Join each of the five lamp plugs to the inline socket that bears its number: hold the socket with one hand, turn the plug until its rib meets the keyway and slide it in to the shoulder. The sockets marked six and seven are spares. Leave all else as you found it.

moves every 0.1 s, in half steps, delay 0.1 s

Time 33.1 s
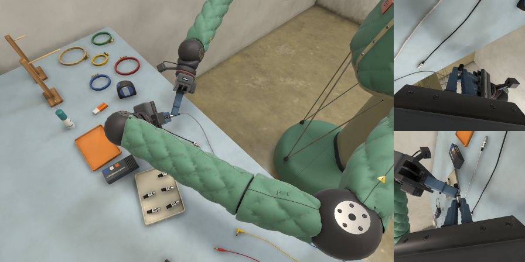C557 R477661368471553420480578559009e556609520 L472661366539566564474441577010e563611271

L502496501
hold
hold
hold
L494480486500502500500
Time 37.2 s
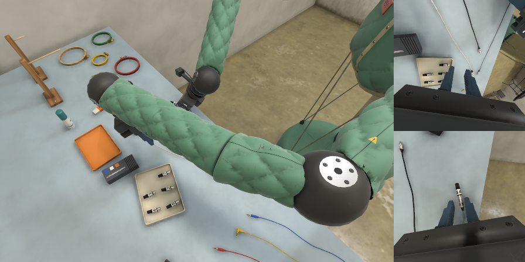C557 R480684396453585524546500589025e552575485 L466657341540591489588465531025e553594282

R502480501 L488498513493492502500
R503464503500498500500 L472502526489484503500
R507448504500490500500 L456508540484476504500
R512440503500482500500 L447514548480470505500e440510589
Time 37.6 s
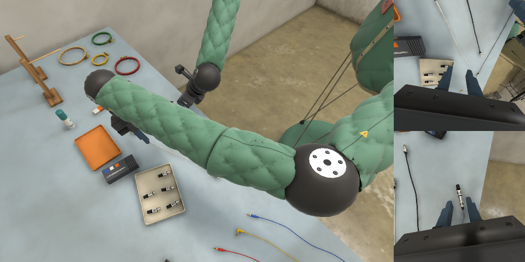C557 R480680396453585524545499590032e552573485 L462658344540591487586467539032e550594285

R522440504499476502500 L442516552478468506500e439508601
R530452504500476500500 L442518551478468506500
R538458504500476500500 L442524551478468506500
R543466502500476500500 L442528551477468508500
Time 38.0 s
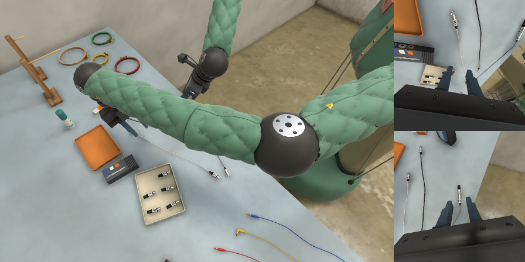C557 R484669397450585516529499596032e554564492 L450662354541590482575478562032e540594301

R545470502500476500500e507482527 L441532548477468508500
R545476504500476500500e507486527 L445534547479468507500
R538478504500480500500e506492524 L453532543482472505500
R532484505500484500500e503500519 L461526535484478506500
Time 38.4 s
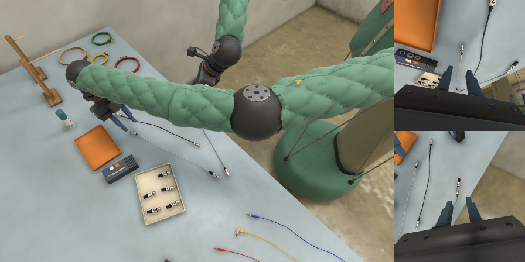C557 R493664397447585507513500599032e557558499 L438669364542588479559491580032e532599323

R522486502501488498500 L473518524486484505500
R516490502501492498500 L485514517491490504500
R510492503500496500500 L495506509495494503500
L498502506
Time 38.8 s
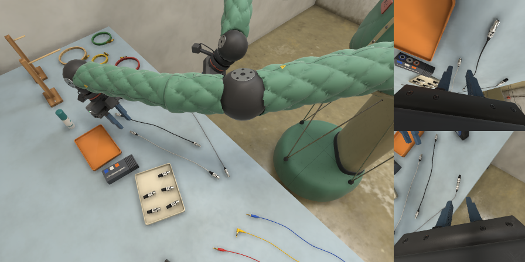C557 R497662397448585503505499600032e558555502 L432674369542588476551499586032e528603339

R504496501500498500500 L501498502
hold
hold
L506496502
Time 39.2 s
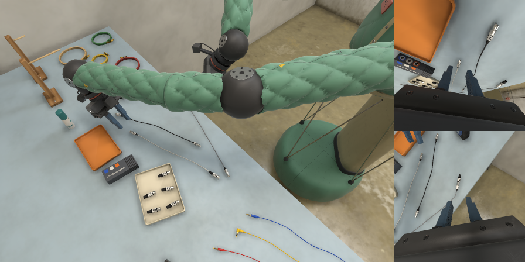C557 R497662398448585503504499600032e558555503 L431674370542588476550500586032e528603340

L506498500500500500486
L516504494
L528514489
L536524483500498500500
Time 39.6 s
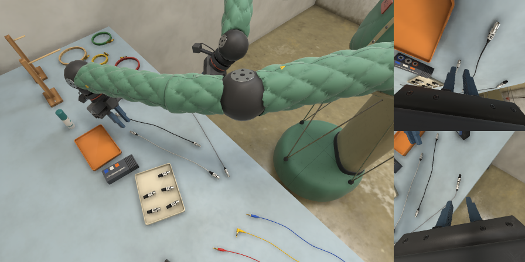C557 R497662397448585503504499600032e558555503 L433675369542588476550500586018e528603339

L536528483e503520488
L526530489
L513524497
L506522502
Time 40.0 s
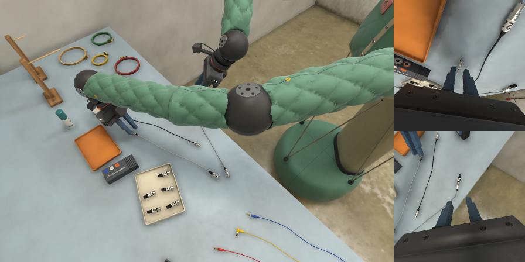C557 R497662397448585503504499600032e558555503 L438681366542588476550500587018e530604329

L504516499
L504506499
L504500499
L504500501500500500482
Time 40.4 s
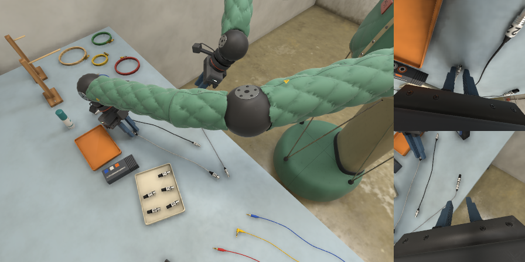C557 R497662397448585503504499600032e558555503 L438685366542588476550500587018e530607330

hold
hold
hold
L506500502
